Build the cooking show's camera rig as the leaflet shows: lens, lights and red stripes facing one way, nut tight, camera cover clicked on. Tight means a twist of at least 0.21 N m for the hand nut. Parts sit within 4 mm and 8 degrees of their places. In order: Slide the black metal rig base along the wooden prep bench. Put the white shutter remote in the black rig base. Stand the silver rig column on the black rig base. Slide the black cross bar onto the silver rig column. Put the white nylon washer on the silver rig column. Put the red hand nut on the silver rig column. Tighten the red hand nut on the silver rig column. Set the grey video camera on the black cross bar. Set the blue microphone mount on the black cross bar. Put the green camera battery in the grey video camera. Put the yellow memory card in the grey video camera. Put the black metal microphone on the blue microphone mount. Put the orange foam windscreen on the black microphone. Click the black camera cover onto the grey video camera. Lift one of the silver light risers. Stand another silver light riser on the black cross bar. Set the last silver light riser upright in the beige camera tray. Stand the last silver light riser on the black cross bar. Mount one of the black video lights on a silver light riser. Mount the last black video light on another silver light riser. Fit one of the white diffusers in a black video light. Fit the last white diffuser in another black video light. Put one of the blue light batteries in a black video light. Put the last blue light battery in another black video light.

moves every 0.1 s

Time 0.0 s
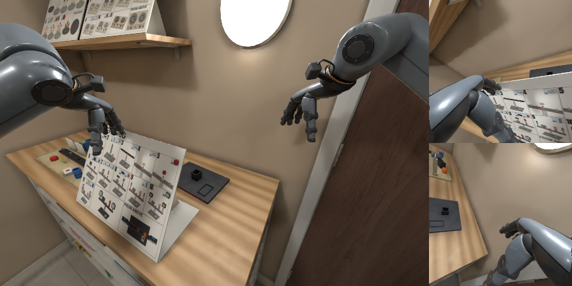C527 R559543354500600500490500599096t517487622i529606624m506607625r482607621e614545278 L429548347500600501511501401096t517513622i529394623m506393625r482393621e381549265 E493527

hold
R500498500 L500499500
R500495500e500495500 L500495500e500495500
R500491500e500490499 L500490500e500490500
R500486499e500486499 L500486499e500486500
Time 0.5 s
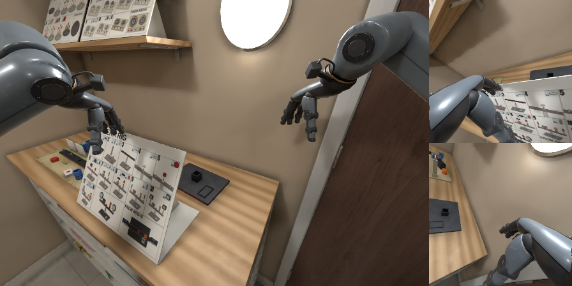C527 R559543354500600500490500599096t517487622i529606624m506607625r482607621e614545278 L429547347500600501511501401096t517513622i529394623m506393625r482393621e381550265 E493527

R500482499e500484501 L500482499e500484501
R500478500e499480501 L500478500e500480501
R500477500e499480502 L500477500e501479501
R500477500e499480502 L500477500e501479501
R500479500e500480500 L500479500e500480500
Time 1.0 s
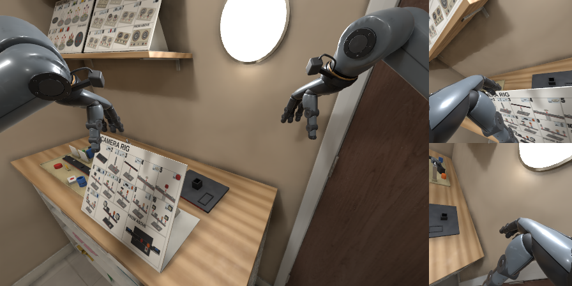C527 R559541354500600500490500599096t517487622i529606624m506607625r482607621e614545279 L429546347500600501511501401096t517513622i529394623m506393625r482393621e381550265 E493527

R500480500e500480500 L500481500e500481500
R500480499e500480500 L500481500e500481500
R500481500e501480499 L500481500e500480499
R500481500e500481500 L500480499e500480500
R500481500e500481500 L500480499e500481500
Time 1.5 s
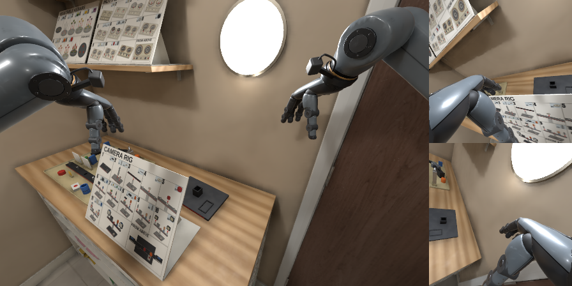C527 R559541354500600500490500599096t517487622i529606624m506607625r482607621e614544279 L429546347500600501511501401096t517513622i529394623m506393625r482393621e382549265 E493527

R500481500e500481500 L500481500e500481500
R500481499e500481500 L500482500e500481500
R500481499e501481499 L500482500e500481499
R500482500e500481500 L500482500e500481500
R500480500e500480500 L500480500e500481500
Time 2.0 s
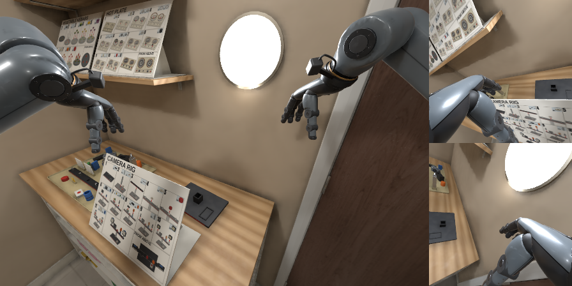C527 R559541354500600500490500599096t517487622i529606624m506607625r482607621e614545279 L429546347500600501511501401096t517513622i529394623m506393625r482393621e381550265 E493527

R500480500e500480500 L500480500e500480500
R500480500e500480500 L500480500e500480500
R500480500e500480500 L500479500e500480500
R500481500e500481500 L500481499e500481500
R500481499e500481500 L500482499e500482500
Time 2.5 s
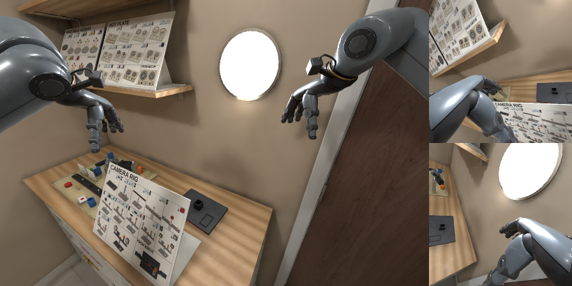C527 R560541354500600500490500599096t517487622i529606624m506607625r482607621e614545279 L429546347500600501511501401096t517513622i529394623m506393625r482393621e381550265 E493527

R500481499e500481500 L500481500e500481500
R500480500e500481500 L500480500e500480500
R500481500e500481500 L500481500e500481500
R500482500e500481500 L500482500e500481500
R500481500e500480500 L500481500e500481500
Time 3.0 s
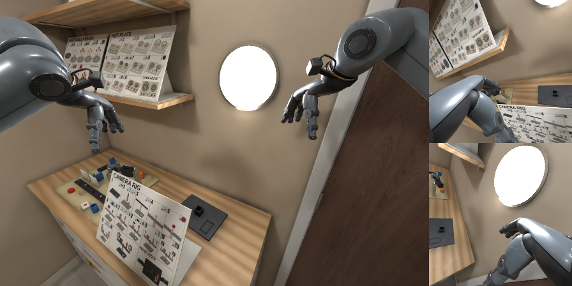C527 R560542354500600500490500599096t517487622i529606624m506607625r482607621e614545279 L429546347500600501511501401096t517513622i529394623m506393625r482393621e381550265 E493527

R500481500e500480499 L500481500e499480500
R500484500e502481498 L500484500e499481498
R500489499e502485498 L500489499e498486497
R500494499e501492498 L500494499e499491499
hold
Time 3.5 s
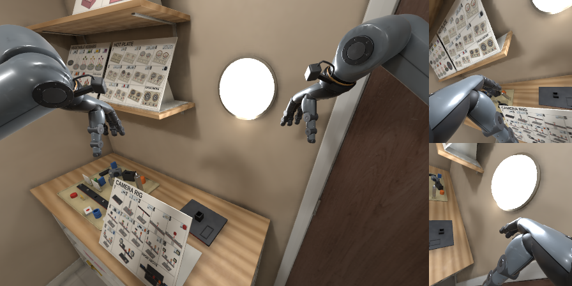C527 R559544354500600500490500599096t517487622i529606624m506607625r482607621e615545278 L429548347500600501511501401096t517513622i529394623m506393625r482393621e381550265 E493527

hold
hold
hold
R500499500
E505502
E524509
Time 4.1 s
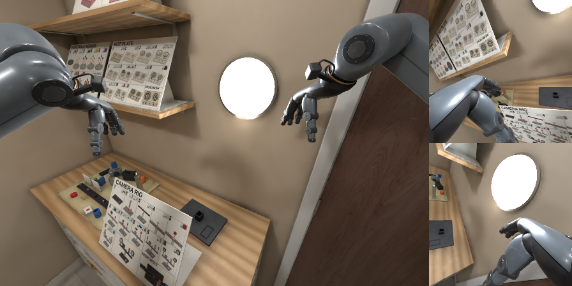C527 R560543354500600500490500600096t517487622i529606624m506607625r482607621e615545278 L430548347500600501511501401096t517513622i529394623m506393625r482393621e381549265 E494527

E554520
E588532
E616542
E633549
L500499500 E636550
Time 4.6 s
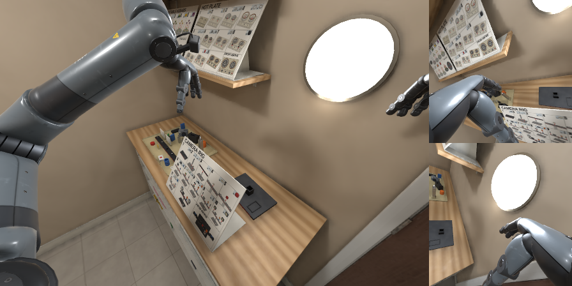C536 R604540322500600500529500596096t517487622i529606624m506607625r482607621e626541230 L482545365500600501472501404096t517513622i529394623m506393625r482393621e405546308 E516535

E624546
E599536
E565524
hold
hold
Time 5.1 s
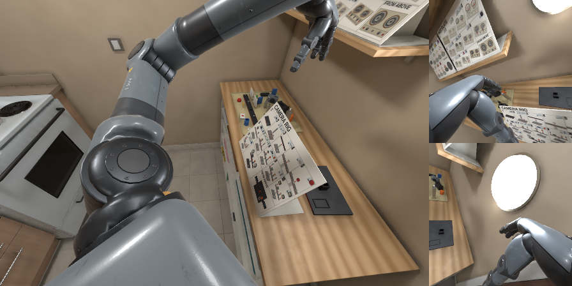C548 R639535251500600500577500564096t517487622i529606624m506607625r482607621e607537162 L561540355501600500424501435096t517513622i529394623m506393625r482393621e465541349 E549548

hold
hold
hold
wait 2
E491499
E471498
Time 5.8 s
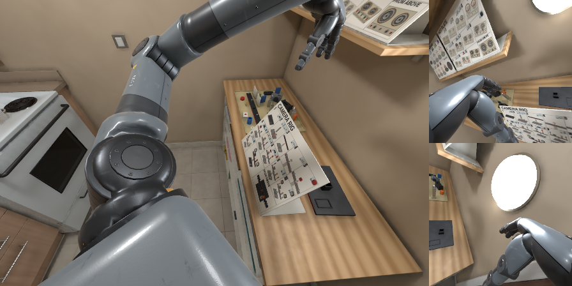C548 R639535251500600500577500564096t517487622i529606624m506607625r482607621e607536163 L560540355501600500424501435096t517513622i529394623m506393625r482393621e465541349 E549548

E442496
E412494
E384492
E362491
E347490
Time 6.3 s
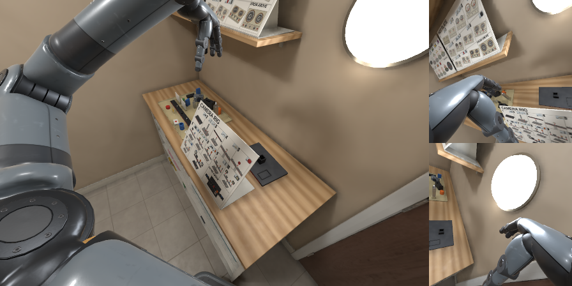C546 R606536321500600500531500595096t517487622i529606624m506607625r482607621e626537229 L485540368500600501470501405096t517513622i529394623m506393625r482393621e407542312 E517546

E341489
E343489
E354490
E372492
E397493
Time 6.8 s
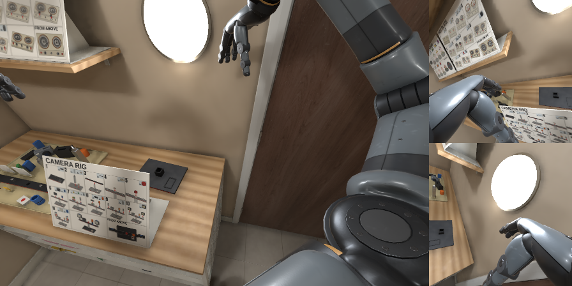C543 R507537369500600500453500588096t517487622i529606624m506607625r482607621e586538319 L389542314500600501548501412096t517513622i529394623m506393625r482393621e375543219 E471543

E428495
E460497
hold
hold
hold
hold
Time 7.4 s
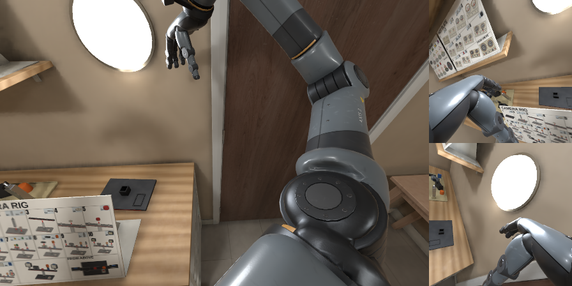C542 R480537368500600500437500578096t517487622i529606624m506607625r482607621e567539334 L375542291500600501564501423096t517513622i529394623m506393625r482393621e379543195 E460542

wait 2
B500500501
B498500507
B495500516
B491500527
R499498497 L499499496 B488500537
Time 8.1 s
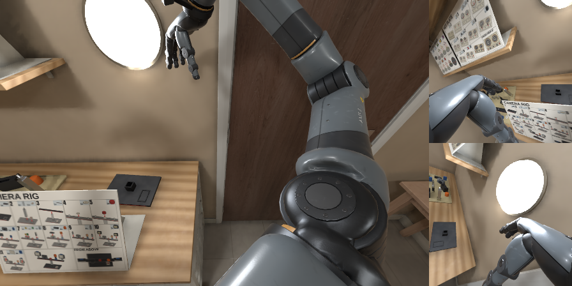C542 R480538368500600500437500578096t517487622i529606624m506607625r482607621e569539333 L375542291500600500564501423096t517513622i529394623m506393625r482393621e378543197 E460542

R499498496 B485499547
B482499555
R499500498 L500500497 B480499561
B478499566
B477498571
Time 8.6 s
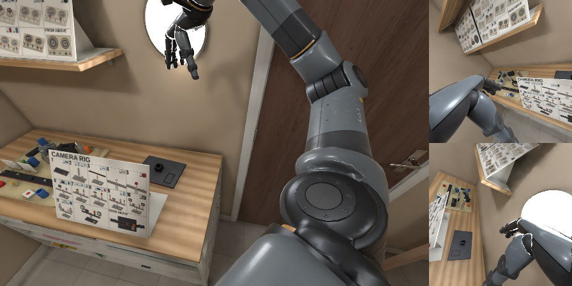C542 R479537368500600500437500578096t517487622i529606624m506607625r482607621e567539334 L375542290500600501564501423096t517513622i529394623m506393625r482393621e380543195 E460542

R501499499 L501499499 B475498576
B474498578
B474498579
B474498579
R501500500 B474498578
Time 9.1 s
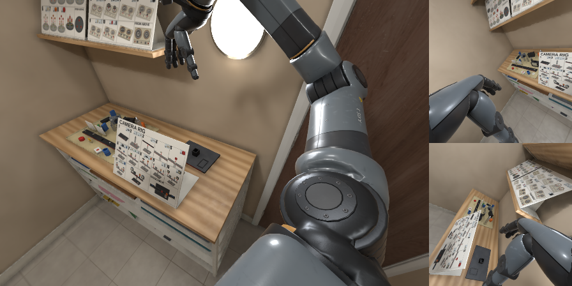C542 R479537368500600500437500578096t517487622i529606623m506607625r482607621e570539334 L374542290500600501564501423096t517513622i529394623m506393625r482393621e378543200 E460542

B475498575
B476498571
B478498566
B480499559
R501500501 B483499552
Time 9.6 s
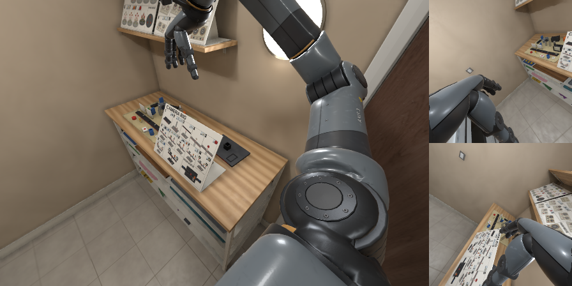C542 R479537368500600500437500578096t517487622i529606623m506607625r482607621e569539334 L374542290500600501564501423096t517513622i529394623m506393625r482393621e378543198 E460542

L501500502 B485499544
L501500503 B488499537
R501501502 B491499527
L501500502 B494499517
R502500502
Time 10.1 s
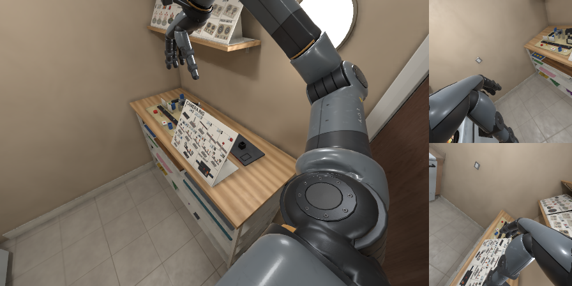C542 R480537368500600500437500578096t517487622i529606623m506607625r482607621e567539335 L375542291500600501564501423096t517513622i529394623m506393625r482393621e379543196 E460542

B502499502
R501501502 B507499502
B512500505
B517500508
B522500511
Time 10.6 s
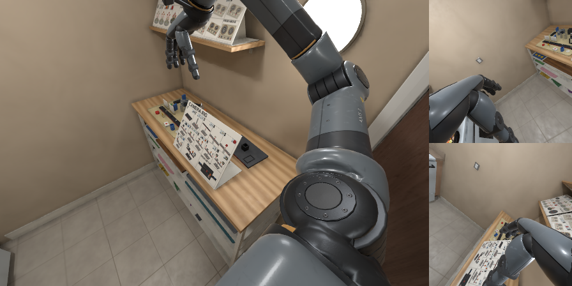C542 R480537368499600500437499578096t517487622i529606624m506607625r482607621e568539333 L375542291499600501564501423096t517513622i529394623m506393625r482393621e379543195 E460542

B527500513
B532500515
L499501502 B536500516
B541501517
B545501519
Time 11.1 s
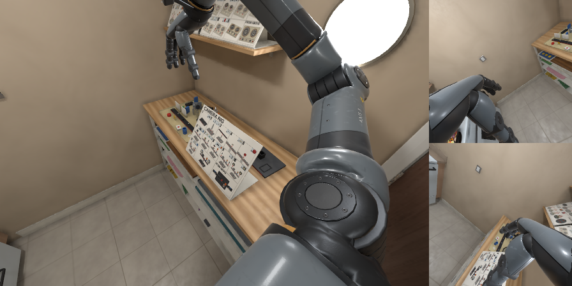C542 R480537368499600500437499578096t517487622i529606623m506607625r482607621e569539332 L375542291499600501564501423096t517513622i529394623m506393625r482393621e380543194 E460542

B548501519
B551501519
R498500500 L499500499 B555501521
R499500500 B558502522
R499500500 B561502523
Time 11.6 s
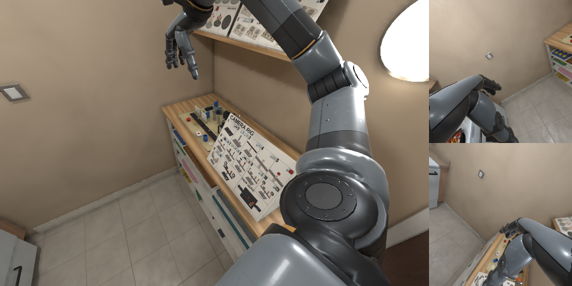C542 R480537368499600500437499578096t517487622i529606623m506607625r482607621e570539331 L375542291499600501564501423096t517513622i529394623m506393625r482393621e381543194 E460542

B563502522
B565502521
B567502522
B567502522
B568502522
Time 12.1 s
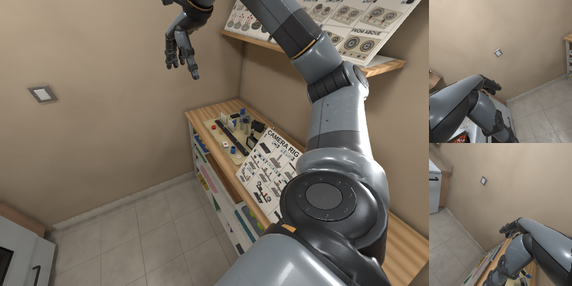C542 R480537368500600500437500578096t517487622i529606624m506607625r482607621e571539330 L375542291500600501564501423096t517513622i529394623m506393625r482393621e381543193 E460542

B568502522
B569502522
B568502522
B567502522
B566502521
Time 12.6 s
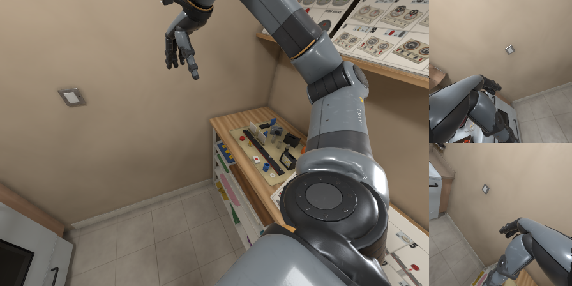C542 R480537368500600500437500578096t517487622i529606624m506607625r482607621e571539330 L375542291500600501564501423096t517513622i529394623m506393625r482393621e381543193 E460542

B564501520
B562501519
B560501520
B558501521
B555501519
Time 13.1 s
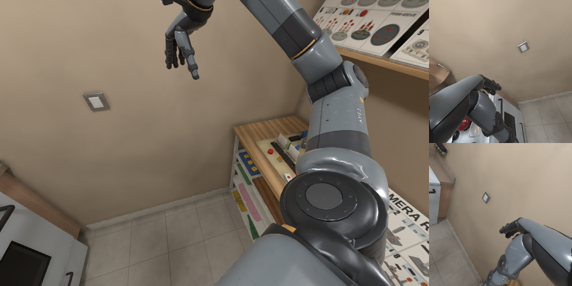C542 R480537368500600500437500578096t517487622i529606623m506607625r482607621e570539331 L375542291500600501564501423096t517513622i529394623m506393625r482393621e381543193 E460542

R501499499 L500500500 B551501517
B547501516
R502499498 B544501514
B540501513
B535501511
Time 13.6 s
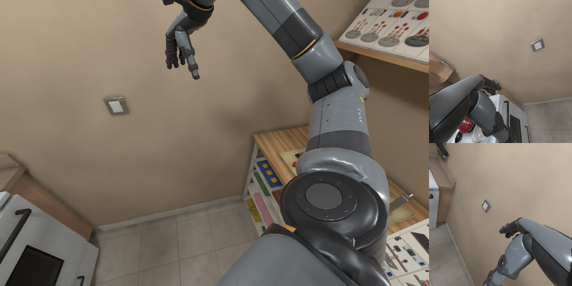C542 R480537368500600500437500578096t517487622i529606623m506607625r482607621e568539334 L375542291500600501564501423096t517513622i529394623m506393625r482393621e379543195 E460542

L501499498 B531501509
B526500507
B521500506
B517500506
B512500506
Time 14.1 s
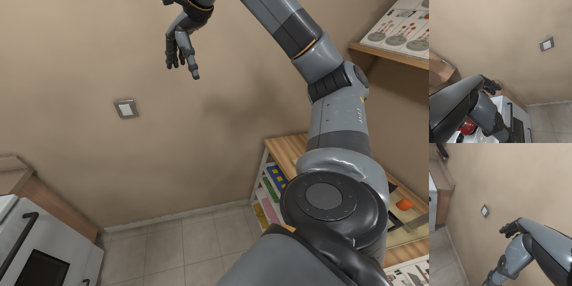C542 R480537368500600500437500578096t517487622i529606623m506607625r482607621e568539333 L375542291500600501564501423096t517513622i529394623m506393625r482393621e380543195 E460542

B506500503
B501500500
B500500493
B501500484
B501500473
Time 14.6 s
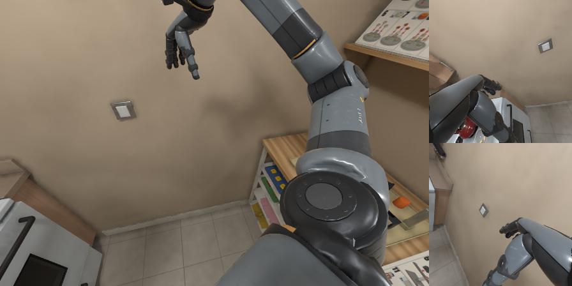C542 R480537368500600500437500578096t517487622i529606623m506607625r482607621e566539335 L375542291500600501564501423096t517513622i529394623m506393625r482393621e379543195 E460542

R501501503 L501501504 B501500463
B502500454
B503500447
R502500500 B503500441
B503500435
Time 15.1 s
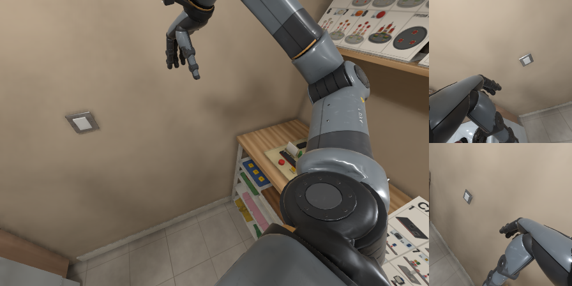C542 R480537368500600500437500578096t517487622i529606623m506607625r482607621e568539334 L375542291500600501564501423096t517513622i529394623m506393625r482393621e379543195 E460542

R502499499 L501499500 B503500429
B504500425
B504500421
B504500419
B504500418
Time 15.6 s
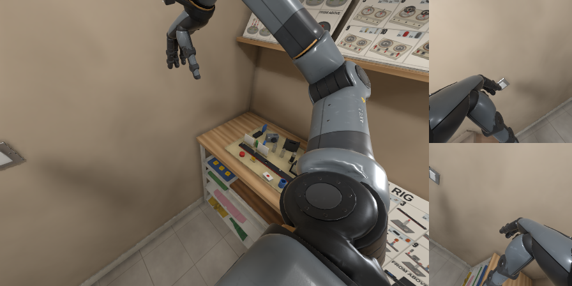C542 R480537368500600500437500578096t517487622i529606623m506607625r482607621e565539335 L375542291500600501564501423096t517513622i529394623m506393625r482393621e380543191 E460542

B504500419
B504500421
B504500423
B504500426
B504500431
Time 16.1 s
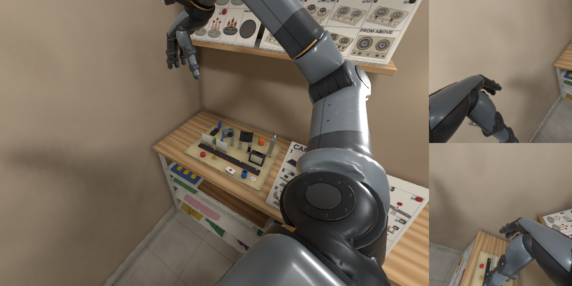C542 R480537368500600500437500578096t517487622i529606623m506607625r482607621e565539335 L375542291500600501564501423096t517513622i529394623m506393625r482393621e380543192 E460542

B503500437
B503500444
B503500453
R499500499 B502500461
R498500499 L499500498 B501500470
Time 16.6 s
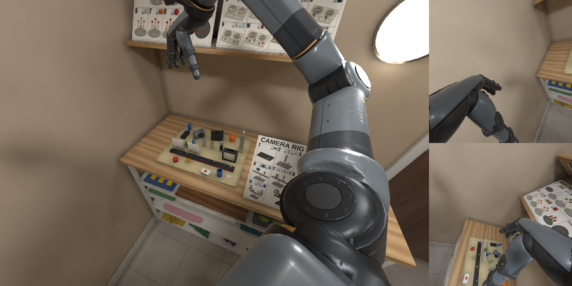C542 R480537368500600500437500578096t517487622i529606623m506607625r482607621e566539334 L375542291499600501564501423096t517513622i529394623m506393625r482393621e379543194 E460542

B501500479
R499499498 L499500498 B501500488
R498499499 L498500498
R498500499
hold
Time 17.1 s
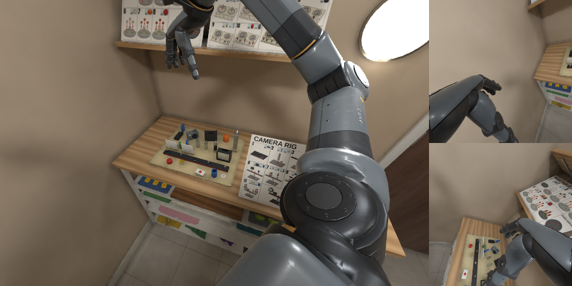C542 R480537368500600500437500578096t517487622i529606623m506607625r482607621e568539334 L375542291500600501564501423096t517513622i529394623m506393625r482393621e379543195 E460542

hold
hold
hold
hold
L499503502500500499500
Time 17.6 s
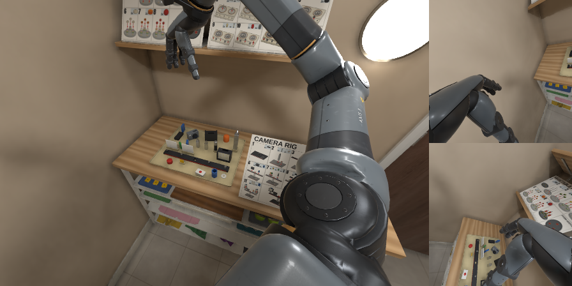C542 R480537368500600500437500578096t517487622i529606623m506607625r482607621e567539334 L375542291500600501564501423096t517513622i529394623m506393625r482393621e379543195 E460542

L498508505500501498500
L498515508501503496500e499511504
L497523512501503494500e498518506
L496530516501503492500e498523509
Re501500500 L495537518502504490500e499528507
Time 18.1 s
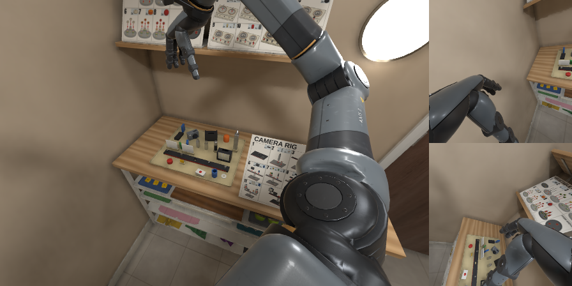C542 R480537368500600500437500578096t517487622i529606623m506607625r482607621e567539334 L374552296509600502560496420096t517513622i529394623m506393625r482393621e378551198 E460542

L495546518503504489500e501535506
L495552518504503487500e503539504
L495560517504502485500e506544503
L495567514505501484500e510549501
L496575511506499483500e515552497
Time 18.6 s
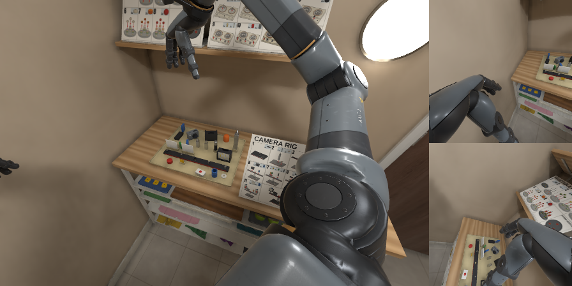C542 R480537368500600500437500578096t517487622i529606623m506607625r482607621e567539334 L372586307538592508553485416096t517513622i529394623m506393625r482393621e381573201 E460542

L498581506506497483500e521554494
L499586499506495482500e527555490
L500590492507492482500e533555486
L499590484507488483500e539553482
L499591475506484483500e544549479
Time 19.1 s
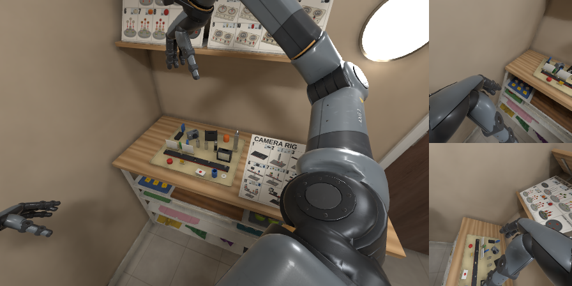C542 R480537368500600500437500578096t517487622i529606623m506607625r482607621e567539334 L371634304564572526558476422096t517513622i529394623m506393625r482393621e397603195 E460542

L500593465505481484500e549543477
L504594455503479486500e554537476
L510594446501478487500e556531475
L517592438499477489500e557524476
L523588431496477490500e557518477
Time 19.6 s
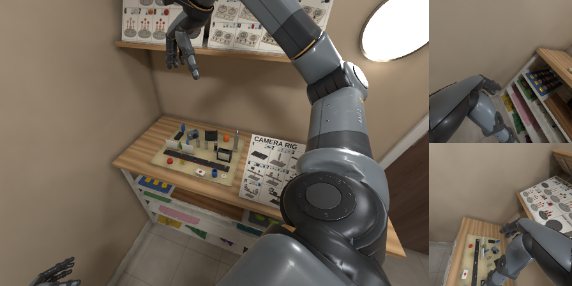C542 R480537368500600500437500578096t517487622i529606623m506607625r482607621e567539334 L375680280565555552576463446096t517513622i529394623m506393625r482393621e426622181 E460542

L529582427494478491500e555511480
L535574425493480493500e553506482
L540564427492482494500e549502484
L542555431492483494500e544499487
L541545437492485495500e538497490
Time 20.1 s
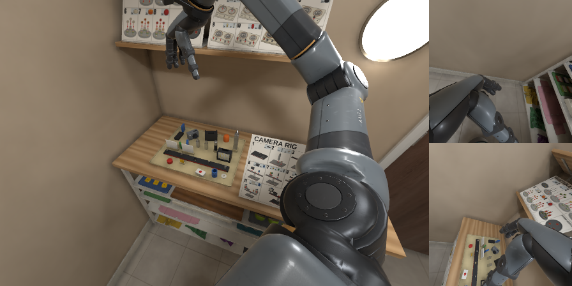C542 R480537368500600500437500578096t517487622i529606623m506607625r482607621e567539334 L395721236548555568583446486096t517513622i529394623m506393625r482393621e453624172 E460542

L538535445492488496500e532495493
L533526456493491497500e525495495
L526518468495494497500e518497496
L516511479496496498500
L508505490
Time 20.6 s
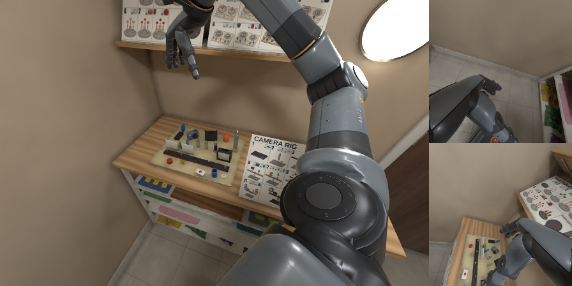C542 R480537368500600500437500578096t517487622i529606623m506607625r482607621e567539334 L409732218542560568581441502096t517513622i529394623m506393625r482393621e466622169 E460542

hold
L500501500500500500500
hold
hold
R500498500 L500497500
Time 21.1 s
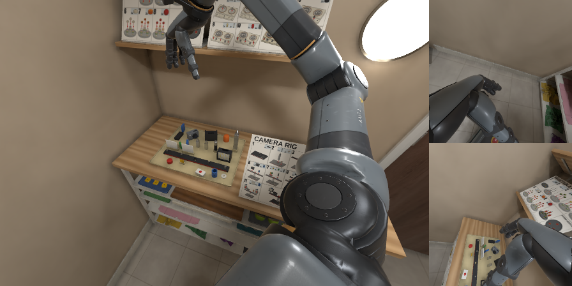C542 R480537368500600500437500578096t517487622i529606623m506607625r482607621e567539334 L409733217542560568581441503096t517513622i529394623m506393625r482393621e466622169 E460542

R500491500e501490499 L500491500e500491501
R500483500e501481499 L500483500e499482501
R500477499e500477500 L500477500e500478500
R500474499e498478501 L500474500e504477498
R500475500e498479501 L500475500e503478498
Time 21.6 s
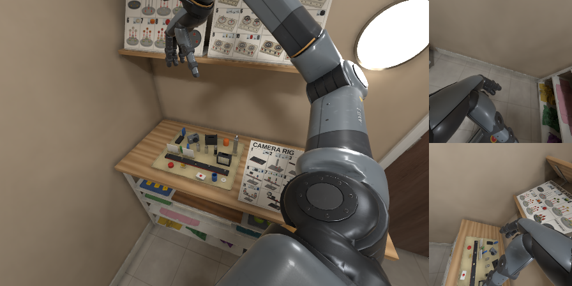C542 R480535368500600500437500578096t517487622i529606623m506607625r482607621e567540334 L409731217541560568581441503096t517513622i529394623m506393625r482393621e467623168 E460542

R500479500e500479500 L500479501e500479500
R500483500e502480499 L500483500e497480502
R500489500e504484499 L500489500e495484503
hold
hold
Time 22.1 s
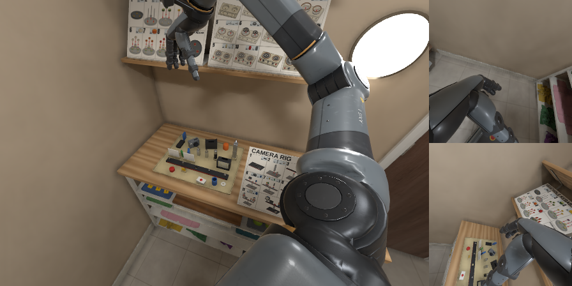C542 R480538368500600500437500578096t517487622i529606623m506607625r482607621e568539334 L409733217542560568581441503096t517513622i529394623m506393625r482393621e466622169 E460542

hold
hold
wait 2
R498500499499500501500
R496502497498501502500
R493504494496501504500
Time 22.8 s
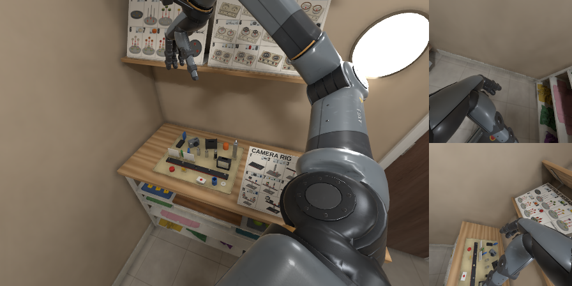C542 R479538367498600499438500578096t517487622i529606623m506607625r482607621e567539334 L409733217542560568581441503096t517513622i529394623m506393625r482393621e466622169 E460542

R490506492494501506500e500501500
R487507490491502507500e500501500
R485508487489504508500e501502500
R482508484486504510500e501503500
R480509481483505511500e502505500
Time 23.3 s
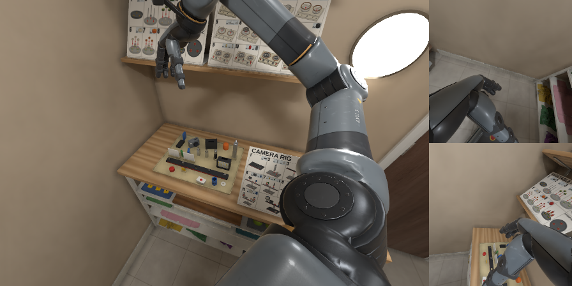C542 R471542360483597481441505581096t517487622i529606623m506607625r482607621e568540334 L409733217542560568581441503096t517513622i529394623m506393625r482393621e466622169 E460542

R479509479480507512500e502506500
R478508478477508513500e502506500
R478505476474509513500e502507500
R478504475470511513500e502508500
R478502476466513512500e502508500
